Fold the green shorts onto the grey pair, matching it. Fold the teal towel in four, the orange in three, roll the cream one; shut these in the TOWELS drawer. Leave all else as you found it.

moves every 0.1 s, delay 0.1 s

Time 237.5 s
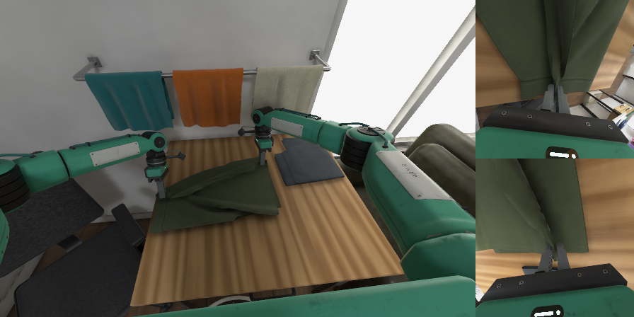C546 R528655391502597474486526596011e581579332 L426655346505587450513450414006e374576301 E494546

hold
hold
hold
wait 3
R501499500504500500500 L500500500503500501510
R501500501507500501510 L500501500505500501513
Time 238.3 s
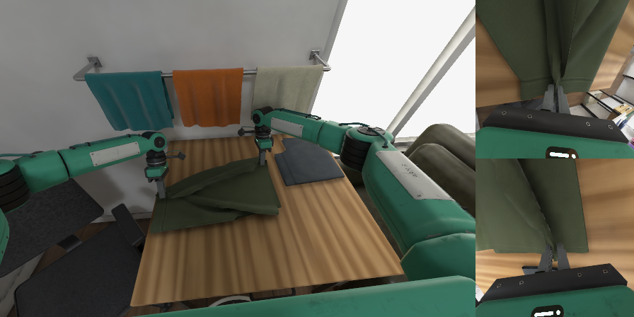C546 R528655391502597474486526596011e582579332 L426655346505587451513450414006e374576301 E494546

R501501501508500501500 L500501500507500501500
R501502501509500501510 L501501500508500501509
R500502501509499501500 L500501501508500501500
R501501502509500501500 L500501501508500501500
R500501504507500501500e503497500 L500501504507500501500
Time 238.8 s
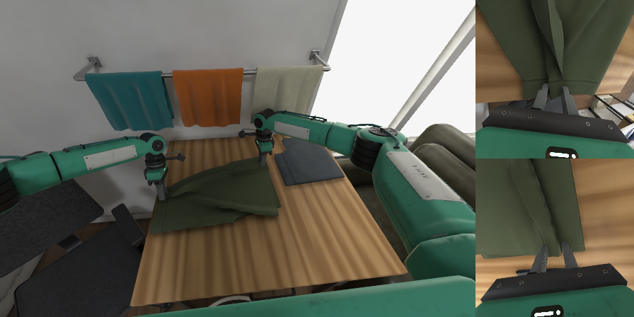C546 R528657392501599490485510598030e589579330 L426656347503593463514463408028e370575298 E494546

R500500507506500501500 L500500507506500500500
R498499510506500501500 L499500510505500500500
R498500512505500501500 L499500512505500500500
R498500513505500500500 L499499513505500501500e505497505
R498500514505500500500 L499499513505500501500e505498505
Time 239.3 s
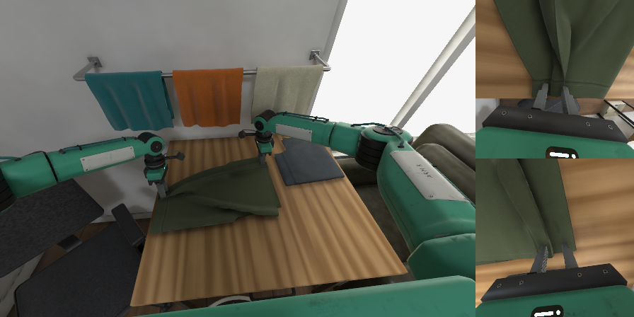C546 R528657397500600501485499599030e588578331 L425657352502596472514472405028e370574298 E494546

R499500513505500501500 L498499514505500500500e505499505
R499500512505500501500 L498500513505500500500
R499499510504500500500 L499499511505500501500
R499499508504500500500 L499499508505500501500
R500495503 L499495504505500500500
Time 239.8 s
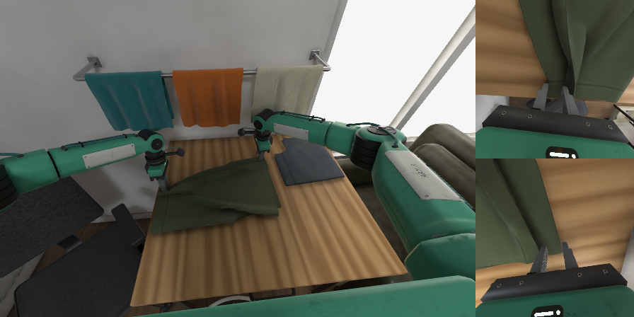C546 R527658404500600508485492599030e586578331 L424657359501598480514480403028e371574299 E494546

R502491497 L500491501505500500500
R503486494 L500487499505500501500
R504484493499500500500 L499484498505500501500
R505482494 L500482499505500500500
R505481493 L499482499505500500500
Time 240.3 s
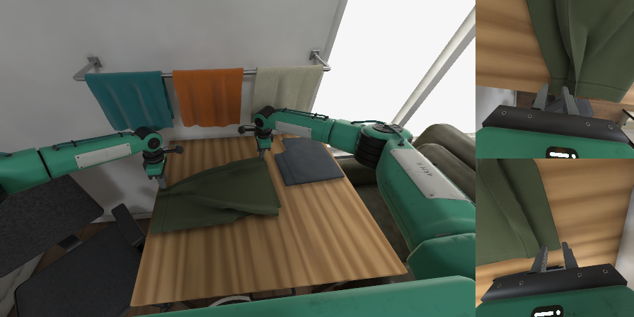C546 R528652403499600510485490598030e590575331 L424652360500599490514490402028e367570296 E494546

R504481493 L500483499505500501500
R504483493 L500484498504500501500
R504485494 L500486499504500500500
R502489495499500500500 L500489499504500500500
R501494497 L500493499
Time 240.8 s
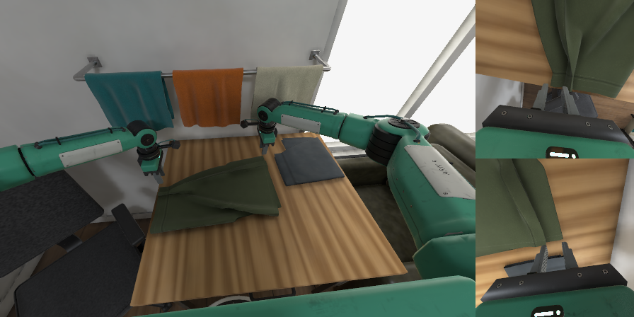C546 R530643400499600509485491598030e595571330 L423644360500600498515498401028e363567293 E494546

hold
hold
R501499499
hold
hold
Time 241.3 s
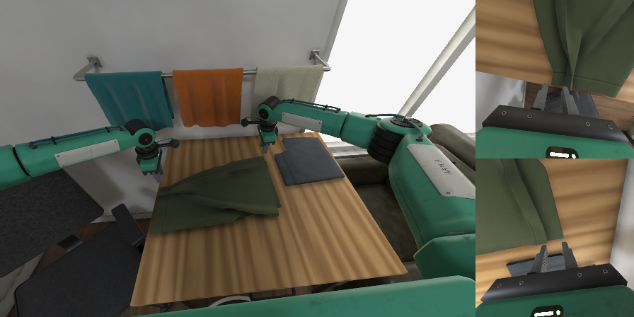C546 R530643400499600508485492599030e595571330 L423643360500600500515500401028e363567293 E494546

hold
R501499499
hold
hold
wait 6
R500500497e497498501 L501501494500500500495e500498501
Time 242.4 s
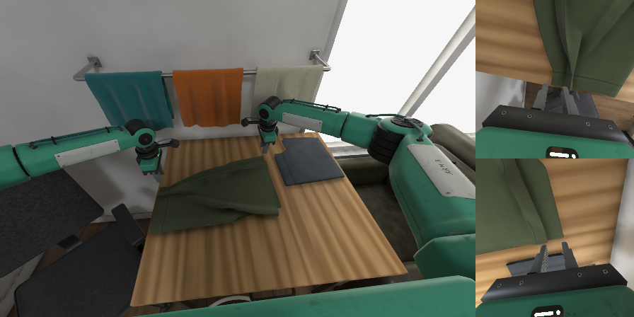C546 R530643400499600508485492599030e595571330 L423643360500600500515500401028e363567293 E494546

R499502495499500500500 L502503488500500500489
R499503493499499500500 L502505483
R498504492499499500500 L503506480500500500495
R497505491499499500500 L503508477
R497506490498499500500 L503509476500500500496
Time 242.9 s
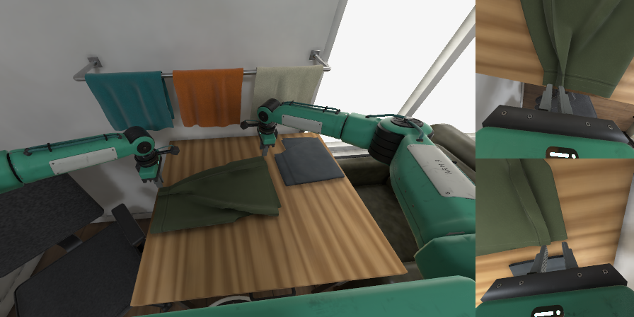C546 R529645397499600507485493599030e595571330 L424646353500600500515500401012e361567290 E494546

R497507489 L503509477
R497507489499500500500 L503509478500500500495
R497508490498500500500 L503509481
R496507490 L503509485
R496507490498499500500 L501510491
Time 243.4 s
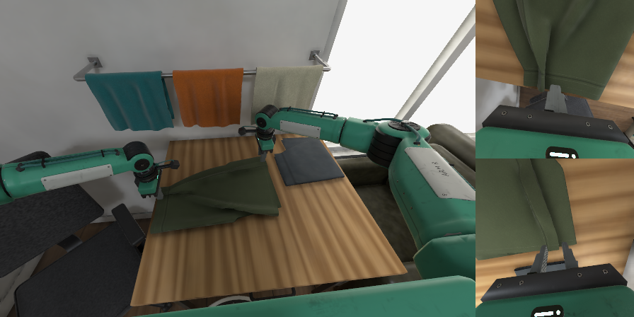C546 R527649392499600503484496599030e595574330 L426652341499600500515500401000e357570285 E494546

R497506490 L500511496e501503501
R498506491499499500500 L500511498e503504503
R498505492499499500500 L501511498e503505503
R498504493 L501510498e502505502
R498503494499500500500 L501507499e502504502
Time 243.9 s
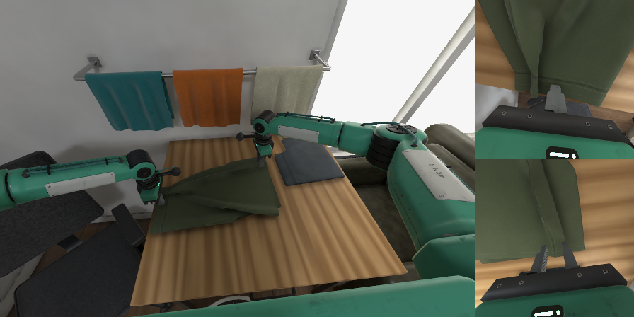C546 R525653387499600501482499598030e595575329 L426658340499600500515500401000e358572285 E494546

R500501496 L500503502e503503503
L500501505e503501504
L500499507
L499499508
L499499510
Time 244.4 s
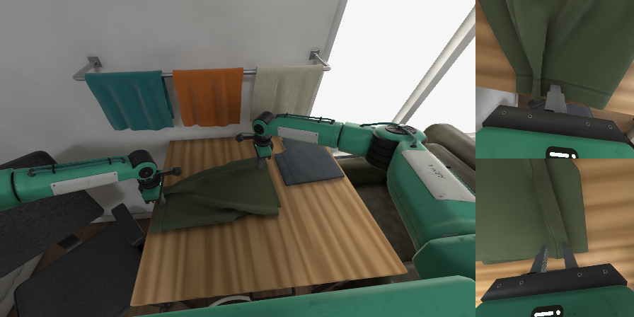C546 R525653387500600501482499598030e595576329 L425659343500600499515499401000e359572287 E494546

L498499512
L498499513
L499499513
L499500513
L498500514
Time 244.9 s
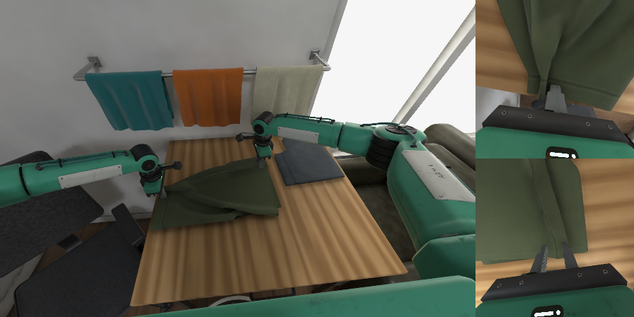C546 R525653387500600501482499598030e595576329 L424659350500600499515499401000e362573290 E494546

L498499514501500500500
L498499514
L498499514
L499499513
L499500512
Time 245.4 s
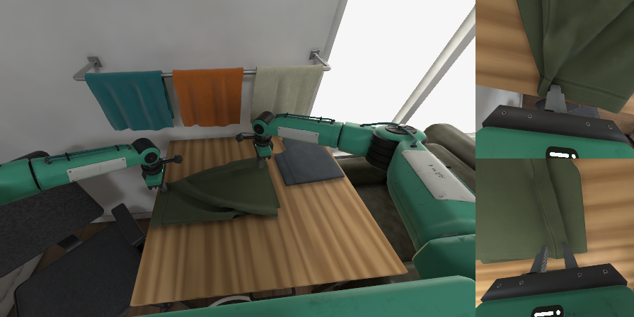C546 R525653387500600501482499598030e595576329 L423659357500600500515500401000e364573292 E494546

L499500511e508500508
L499499510e507499507
L499498508e506500506
L501495506e505500505
L503490504e504496505
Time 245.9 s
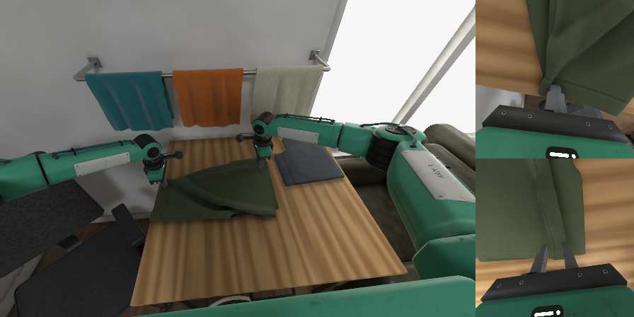C546 R525653387500600501482499598030e595576329 L423659363500600500515500401000e367573295 E494546

L505485503
L506482503
L506480503
L506481502
L505484502
